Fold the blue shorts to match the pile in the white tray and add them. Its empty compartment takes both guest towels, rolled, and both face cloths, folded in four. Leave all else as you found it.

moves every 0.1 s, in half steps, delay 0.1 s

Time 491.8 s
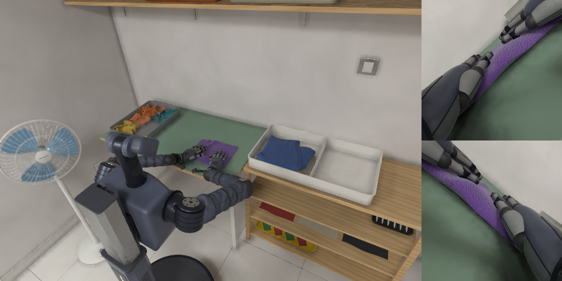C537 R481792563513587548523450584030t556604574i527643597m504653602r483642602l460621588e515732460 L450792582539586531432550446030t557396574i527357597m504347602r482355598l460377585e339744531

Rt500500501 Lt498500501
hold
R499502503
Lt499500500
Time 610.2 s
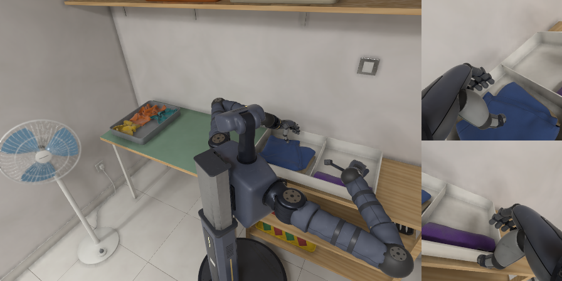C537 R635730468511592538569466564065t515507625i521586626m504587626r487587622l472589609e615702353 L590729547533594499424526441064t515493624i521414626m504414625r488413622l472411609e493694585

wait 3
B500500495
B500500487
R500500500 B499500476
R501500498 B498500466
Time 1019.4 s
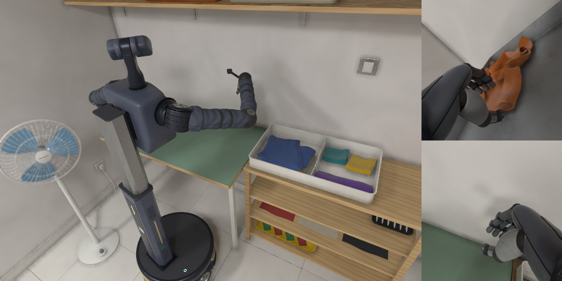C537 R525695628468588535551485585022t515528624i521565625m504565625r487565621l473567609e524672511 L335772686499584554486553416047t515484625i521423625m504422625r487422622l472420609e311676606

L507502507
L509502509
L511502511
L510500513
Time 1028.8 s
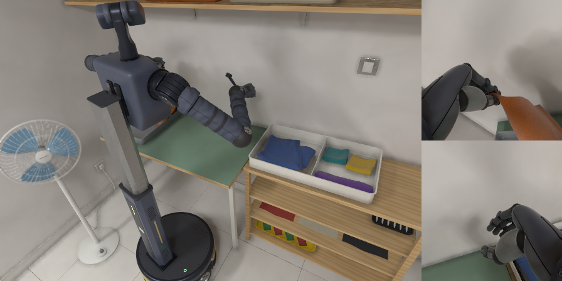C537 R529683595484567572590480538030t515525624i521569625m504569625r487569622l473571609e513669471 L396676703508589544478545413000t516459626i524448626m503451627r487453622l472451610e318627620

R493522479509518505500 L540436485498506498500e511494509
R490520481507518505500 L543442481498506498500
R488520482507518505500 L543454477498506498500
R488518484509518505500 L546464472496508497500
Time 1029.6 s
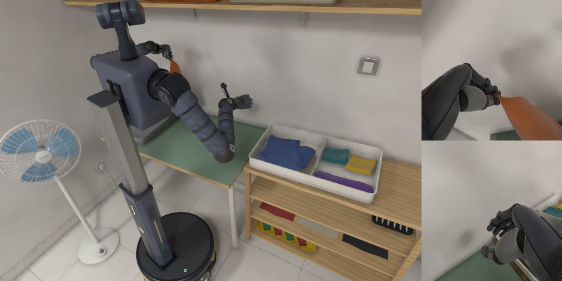C537 R525691588500557582598485511030t515525624i521569625m504569625r487569622l473571609e494683466 L416655693515591539470542414000t516459626i524448626m503451627r487453622l472451610e325630625

R486514486507514505500e462520497 L565476454496510499500
R485512488507514505500e456520498 L569480453496510499500
R485514488507516505500e453520502 L569484453494510499500
R485512488507516505500 L567486450494512499500
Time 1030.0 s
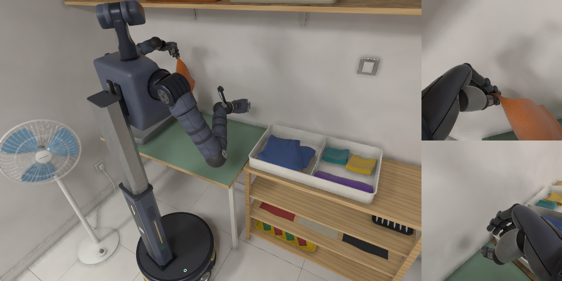C537 R522693585507552585599488499030t515525624i521569625m504569625r487569622l473571609e485688466 L430650683518592535464539415000t516459626i524448626m503451627r487453622l472451610e335636629

R487512490507514505500 L565490452496512499500e554514517
R487510492507514505500 L565494454496510501500e556512516
R487512492506512503500 L564498456496508501500
R489510492504508503500 L564500456494508503500
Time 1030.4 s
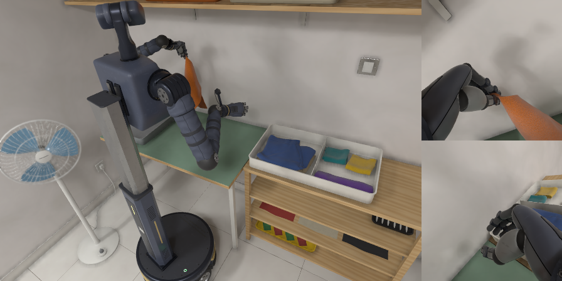C537 R519696583516547587599493486030t515525624i521569625m504569625r487569622l473571609e474692467 L446648671521593529456535417000t516459626i524448626m503451627r487453622l472451610e351640633

R489510494504506503500 L565500454493508505500
R488508496504506503500 L565498454495508505500
R486510496502506502500 L565500454495508505500
R484508496504506503500 L562500456495506505500
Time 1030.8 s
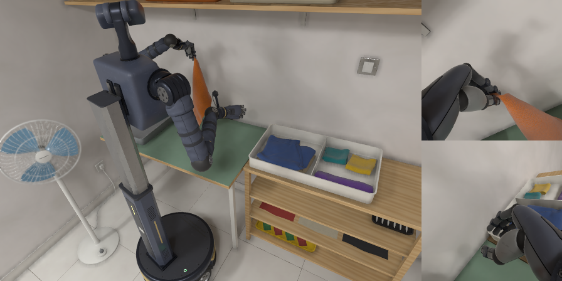C537 R517698582519546587598494482030t515525624i521569625m504569625r487569622l473571609e470693467 L458648662519595524451531419000t516459626i524448626m503451626r487453622l472451610e362643634

R484508498504506501500 L562502456495508505500
R484508498504506501500 L563504454495508505500e567496499
R484508500504508503500 L565504454495508505500
R484508502504508503500 L565504454495508505500
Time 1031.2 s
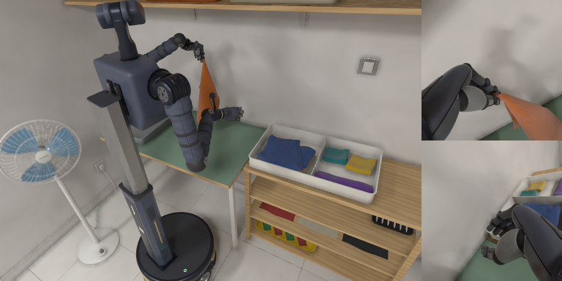C537 R514699581522544587597496477030t515525624i521569625m504569625r487569622l473571609e464694467 L472649652516597520445526420000t516459626i524448626m503451626r487453622l472451610e378643634

R484508502502506502500e487502506 L565508454495508505500
R484508502502506502500e497500504 L565508454495506505500
R486506502504506503500e499502506 L565510454495506505500
R485504504504506503500e499502508 L563510454496508503500
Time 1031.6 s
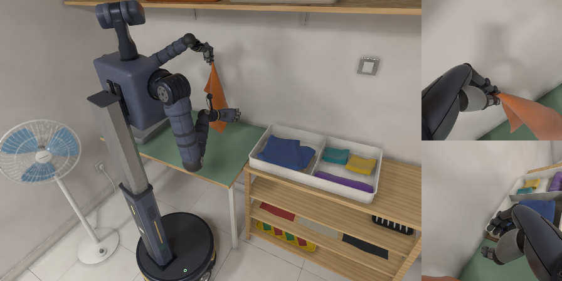C537 R510701582527542587596498471030t515525624i521569625m504569625r487569622l473571609e461695469 L488651641512598515439519423000t516459626i524448626m503451626r487453622l472451610e397642630

R487504504e503500506 L549510462496506503500
R490502503502504500500e508498503 L531506476498504502500
R494502501 L516504488
hold
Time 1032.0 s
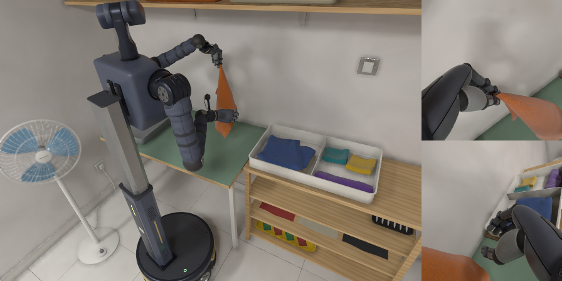C537 R508702582529541586595500468030t515525624i521569625m504569625r487569622l473571609e461695470 L497653633510599512436516425000t516459626i524448626m503451626r487453622l472451610e404642627

hold
hold
hold
hold
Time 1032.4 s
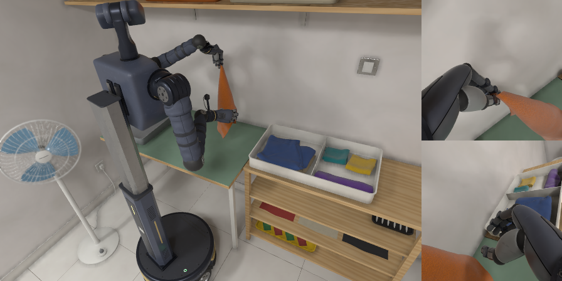C537 R508702582530541586595500468030t515525624i521569625m504569625r487569622l473571609e461695470 L497653633511599512436516425000t516459626i524448626m503451626r487453622l472451610e404642627

hold
E493501
E472503
E440507
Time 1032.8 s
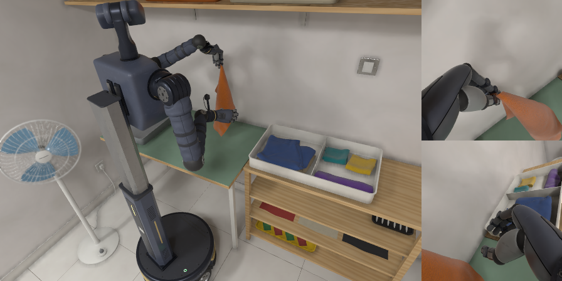C537 R508702582529541586595500468030t515525624i521569625m504569625r487569622l473571609e461695470 L497653633511599512436516425000t516459626i524448626m503451626r487453622l472451610e404642627

E406511
E381515
E370516
E375515
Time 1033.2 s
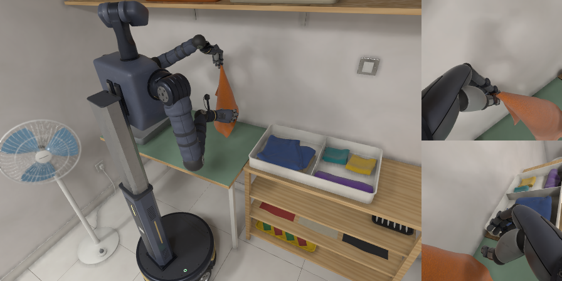C537 R508702582529541586595500468030t515525624i521569625m504569625r487569622l473571609e461695470 L497653633511599512436516425000t516459626i524448626m503451626r487453622l472451610e404642627

E395512
E429509
hold
hold
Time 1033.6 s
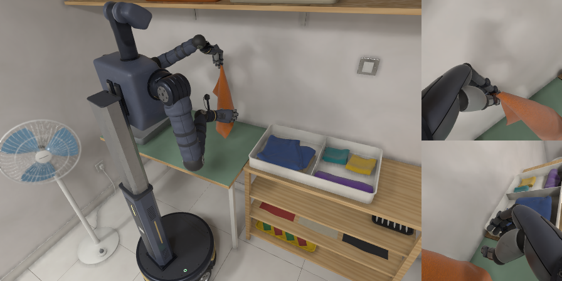C537 R508702582529541586595500468030t515525624i521569625m504569625r487569622l473571609e461695470 L497653633511599512436516425000t516459626i524448626m503451626r487453622l472451610e404642627

hold
hold
hold
hold
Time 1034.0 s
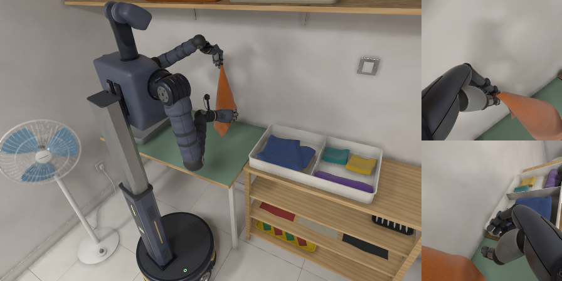C537 R508702582529541586595500468030t515525624i521569625m504569625r487569622l473571609e461695470 L497653633511599512436516425000t516459626i524448626m503451626r487453622l472451610e404642627

hold
hold
hold
hold
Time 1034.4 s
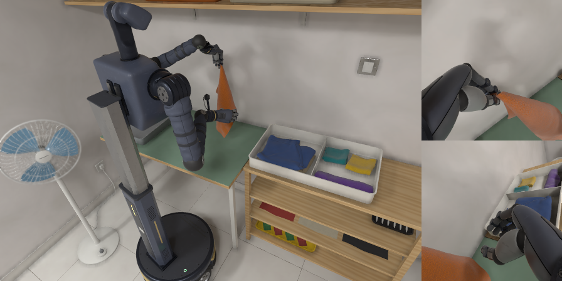C537 R508702582529541586595500468030t515525624i521569625m504569625r487569622l473571609e461695470 L497653633511599512436516425000t516459626i524448626m503451626r487453622l472451610e404642627

hold
hold
hold
hold
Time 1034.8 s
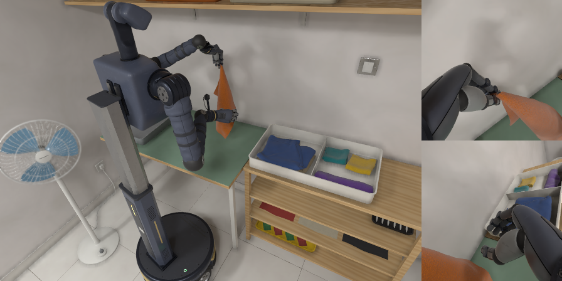C537 R508702582529541586595500468030t515525624i521569625m504569625r487569622l473571609e461695470 L497653633511599512436516425000t516459626i524448626m503451626r487453622l472451610e404642627

hold
hold
hold
hold
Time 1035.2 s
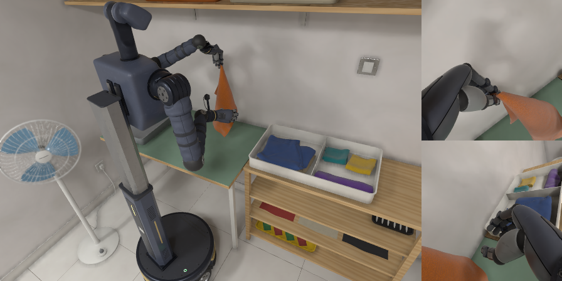C537 R508702582529541586595500468030t515525624i521569625m504569625r487569622l473571609e461695470 L497653633511599512436516425000t516459626i524448626m503451626r487453622l472451610e404642627

hold
hold
hold
hold
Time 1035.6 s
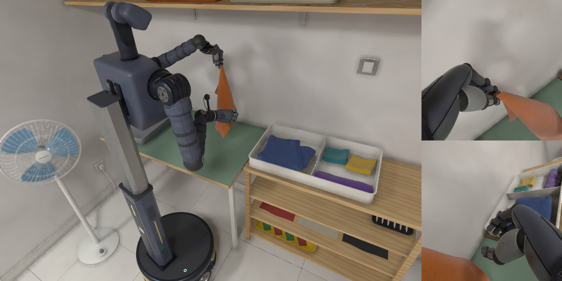C537 R508702582529541586595500468030t515525624i521569625m504569625r487569622l473571609e461695470 L497653633511599512436516425000t516459626i524448626m503451626r487453622l472451610e404642627

hold
hold
hold
hold
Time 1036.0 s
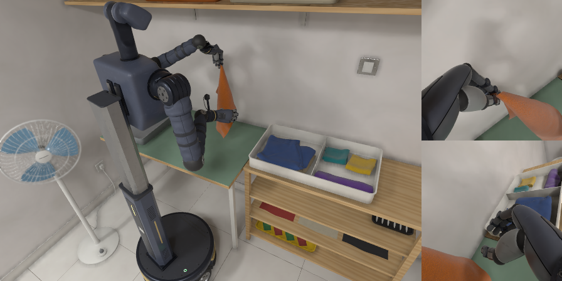C537 R508702582529541586595500468030t515525624i521569625m504569625r487569622l473571609e461695470 L497653633511599512436516425000t516459626i524448626m503451626r487453622l472451610e404642627

hold
hold
hold
hold
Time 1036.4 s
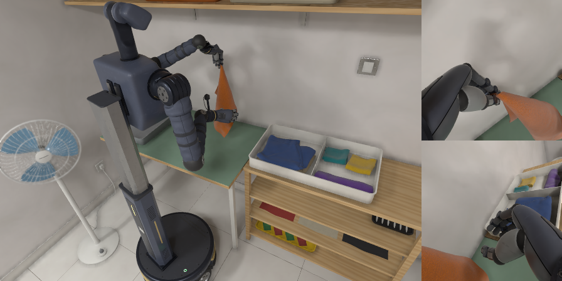C537 R508702582529541586595500468030t515525624i521569625m504569625r487569622l473571609e461695470 L497653633511599512436516425000t516459626i524448626m503451626r487453622l472451610e404642627

hold
hold
hold
hold
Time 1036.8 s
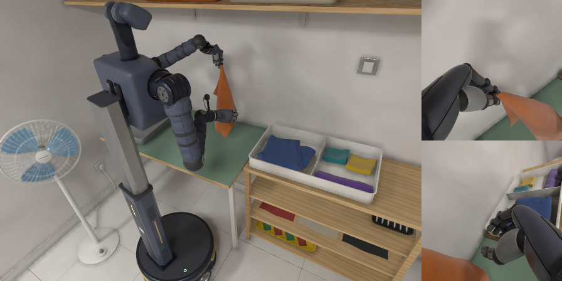C537 R508702582529541586595500468030t515525624i521569625m504569625r487569622l473571609e461695470 L497653633511599512436516425000t516459626i524448626m503451626r487453622l472451610e404642627

hold
hold
hold
hold
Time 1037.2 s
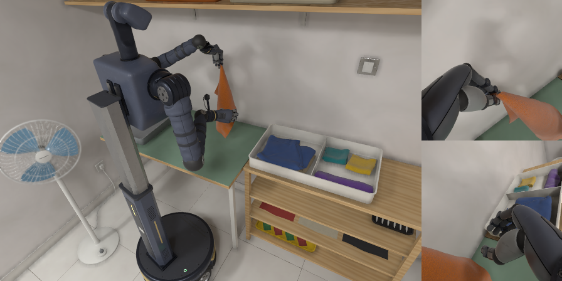C537 R508702582529541586595500468030t515525624i521569625m504569625r487569622l473571609e461695470 L497653633511599512436516425000t516459626i524448626m503451626r487453622l472451610e404642627

hold
hold
hold
hold
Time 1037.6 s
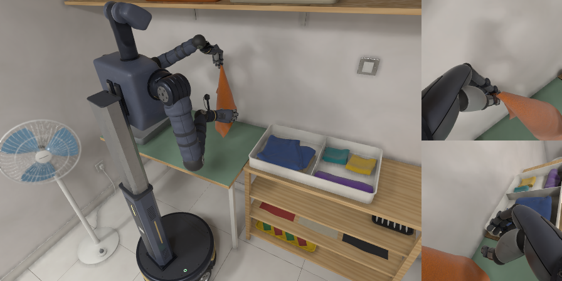C537 R508702582529541586595500468030t515525624i521569625m504569625r487569622l473571609e461695470 L497653633511599512436516425000t516459626i524448626m503451626r487453622l472451610e404642627

hold
hold
hold
hold
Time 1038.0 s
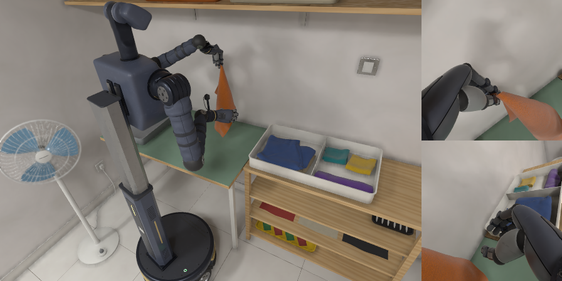C537 R508702582529541586595500468030t515525624i521569625m504569625r487569622l473571609e461695470 L497653633511599512436516425000t516459626i524448626m503451626r487453622l472451610e404642627

hold
hold
hold
hold
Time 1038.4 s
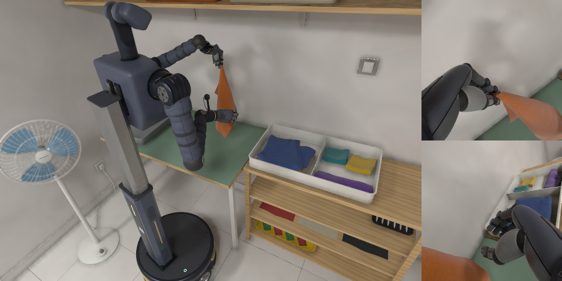C537 R508702582529541586595500468030t515525624i521569625m504569625r487569622l473571609e461695470 L497653633511599512436516425000t516459626i524448626m503451626r487453622l472451610e404642627

hold
hold
hold
hold
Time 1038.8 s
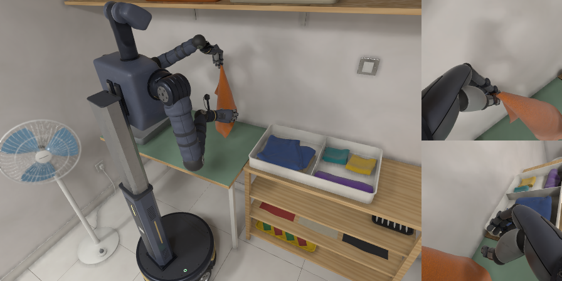C537 R508702582529541586595500468030t515525624i521569625m504569625r487569622l473571609e461695470 L497653633511599512436516425000t516459626i524448626m503451626r487453622l472451610e404642627

hold
hold
hold
hold
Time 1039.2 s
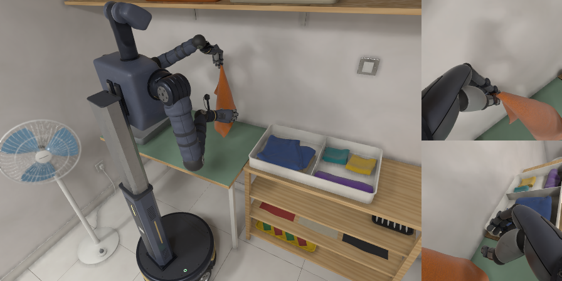C537 R508702582529541586595500468030t515525624i521569625m504569625r487569622l473571609e461695470 L497653633511599512436516425000t516459626i524448626m503451626r487453622l472451610e404642627

hold
hold
hold
hold
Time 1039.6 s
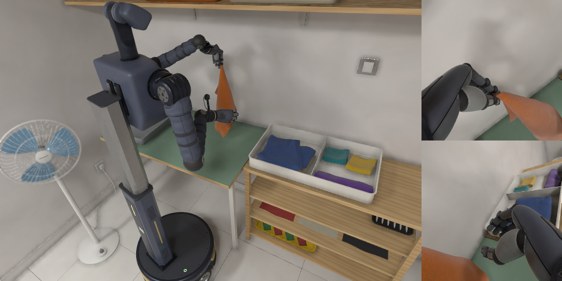C537 R508702582529541586595500468030t515525624i521569625m504569625r487569622l473571609e461695470 L497653633511599512436516425000t516459626i524448626m503451626r487453622l472451610e404642627

hold
hold
hold
hold
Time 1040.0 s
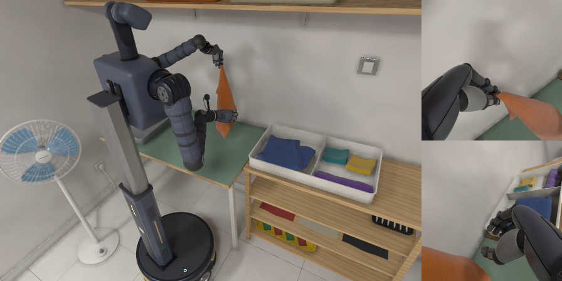C537 R508702582529541586595500468030t515525624i521569625m504569625r487569622l473571609e461695470 L497653633511599512436516425000t516459626i524448626m503451626r487453622l472451610e404642627

hold
hold
hold
hold
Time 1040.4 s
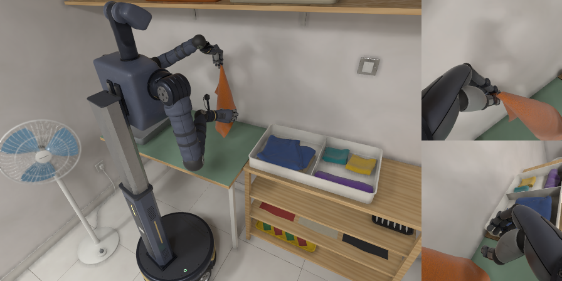C537 R508702582529541586595500468030t515525624i521569625m504569625r487569622l473571609e461695470 L497653633511599512436516425000t516459626i524448626m503451626r487453622l472451610e404642627

hold
hold
hold
hold
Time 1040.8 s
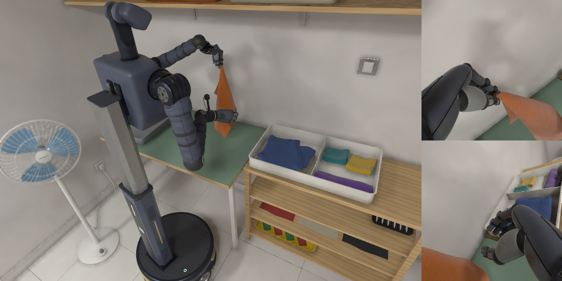C537 R508702582529541586595500468030t515525624i521569625m504569625r487569622l473571609e461695470 L497653633511599512436516425000t516459626i524448626m503451626r487453622l472451610e404642627

hold
hold
hold
hold
hold
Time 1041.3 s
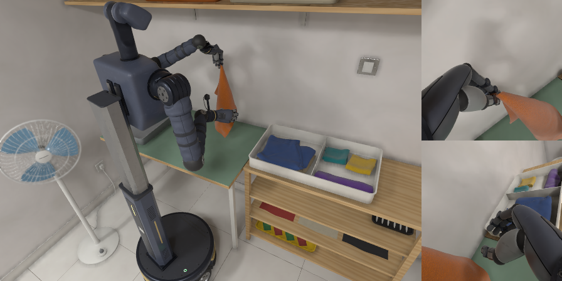C537 R508702582529541586595500468030t515525624i521569625m504569625r487569622l473571609e461695470 L497653633511599512436516425000t516459626i524448626m503451626r487453622l472451610e404642627

hold
hold
hold
hold
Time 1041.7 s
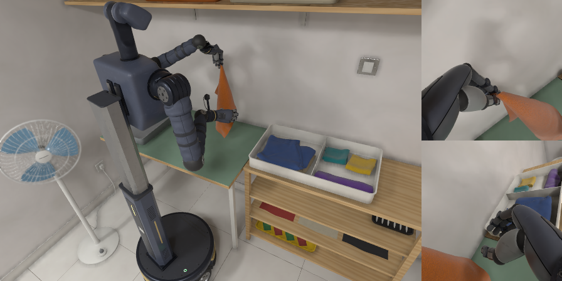C537 R508702582529541586595500468030t515525624i521569625m504569625r487569622l473571609e461695470 L497653633511599512436516425000t516459626i524448626m503451626r487453622l472451610e404642627

hold
hold
hold
hold
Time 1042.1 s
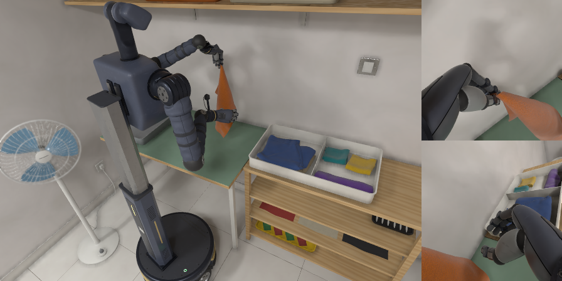C537 R508702582529541586595500468030t515525624i521569625m504569625r487569622l473571609e461695470 L497653633511599512436516425000t516459626i524448626m503451626r487453622l472451610e404642627

hold
hold
hold
hold
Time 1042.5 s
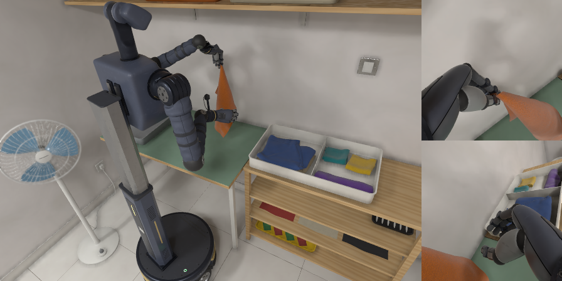C537 R508702582529541586595500468030t515525624i521569625m504569625r487569622l473571609e461695470 L497653633511599512436516425000t516459626i524448626m503451626r487453622l472451610e404642627

hold
hold
hold
hold
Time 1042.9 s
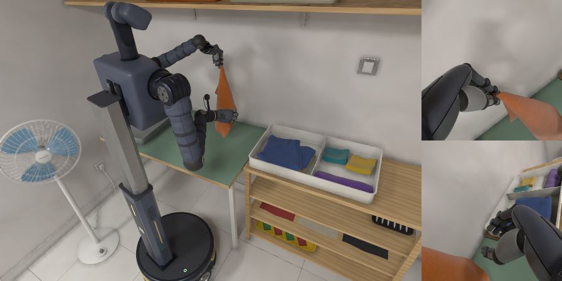C537 R508702582529541586595500468030t515525624i521569625m504569625r487569622l473571609e461695470 L497653633511599512436516425000t516459626i524448626m503451626r487453622l472451610e404642627

hold
hold
hold
R500500500500498500500 L497500500499508501500
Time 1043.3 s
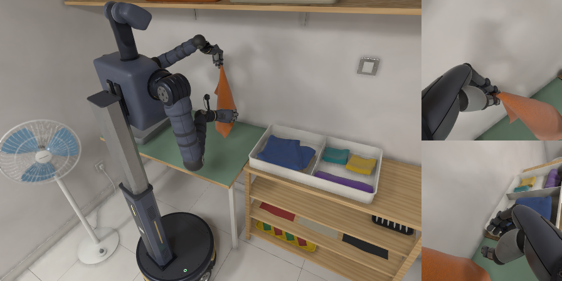C537 R508702582529541586595500468030t515525624i521569625m504569625r487569622l473571609e461695470 L497653633511599512436516425000t516459626i524448626m503451626r487453622l472451610e404642627

R501500501500494500500 L494500500499516501500
R503502500500490500500 L493498501496524501500
R503502500500490500500 L492498500496528501500
R503502500501490501500 L490498501499530501500
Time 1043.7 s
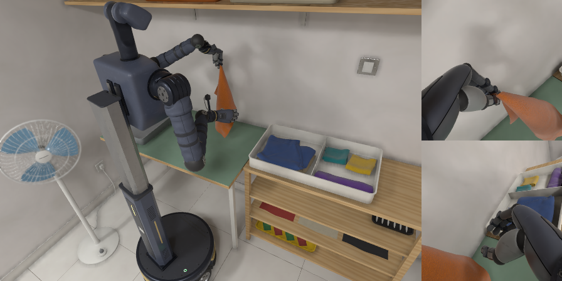C537 R508702583526541588596500472030t515525624i521569625m504569625r487569622l473571609e463694469 L496653633511599510428514432000t516459626i524448626m503451626r487453622l472451610e401642628

R504502502500488500500 L490500498499532501500
R504502502500488500500 L489500500496532501500
R504502502500490500500 L489500500496532501500t502473490
R504502504500490500500 L490500501496532501500
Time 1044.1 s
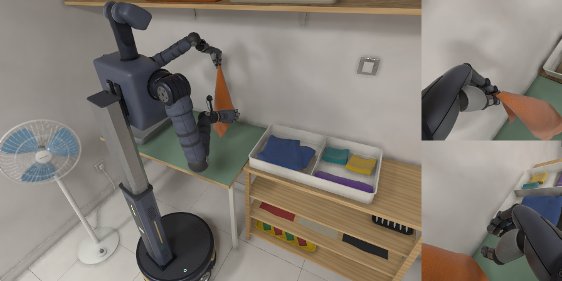C537 R509703583518540590598500481030t515525624i521569625m504569625r487569622l473571609e468693466 L494653633511599505413512453000t516459626i524448626m503451626r487453622l472451610e394642631

R506504503500488500500 L490500501496532501500
R504502502500488500500 L489500500497532503500
R504502502500490500500 L489498500497532503500
R504502504500490500500 L489498500497532503500
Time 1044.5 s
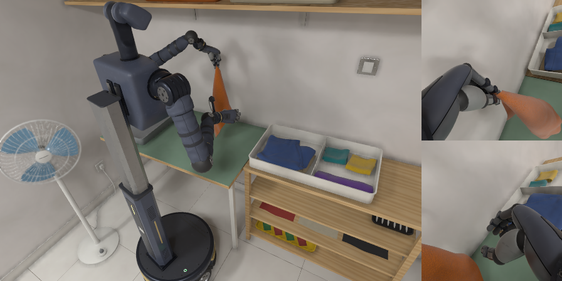C537 R509704584511541591599500488030t515525624i521569625m504569625r487569622l473571609e472692464 L492653633510599500404510472000t516458626i525447626m503451626r487453622l472451610e391642632

R506502503500488500500 L489500500497532503500
R506502503500488500500 L489500500497530503500
R504504504500488500500 L487500498500530503500
R504502504500488500500 L486500497500532503500
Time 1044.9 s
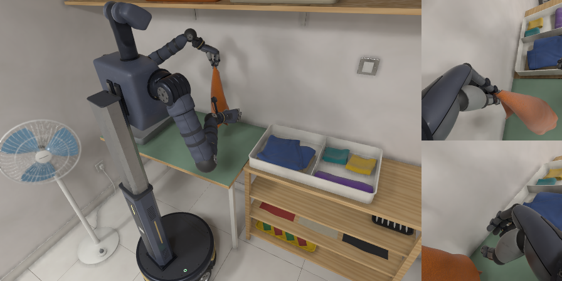C537 R510704585503541591600500496030t515525624i521569625m504569625r487569622l473571609e477690462 L489653633508600496400508495000t516458626i525447626m503451626r487453622l472451610e390641633

R504502504500488500500e534486493 L487500498500532503500
R503502506500488500500 L487500498500532503500
R505502506500488500500 L486500499498532504500
R505502506500488500500 L485500498498532504500
